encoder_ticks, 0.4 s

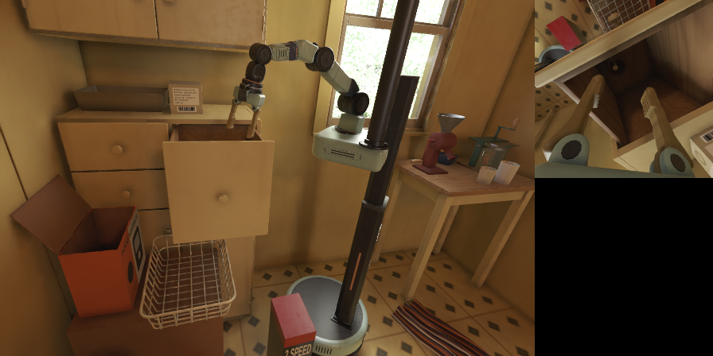R joints -57 45 53 -8 71 143, 314 342 1128, 22 10 -97, 97 9 23, 60. Torso joints 851. Camera -163 990 1326, 45 -79 -41, -85 -52 6
1397,2561,2648,1959,2851,3678,60,851

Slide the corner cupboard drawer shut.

1180,2556,2646,1769,2896,3672,32,851
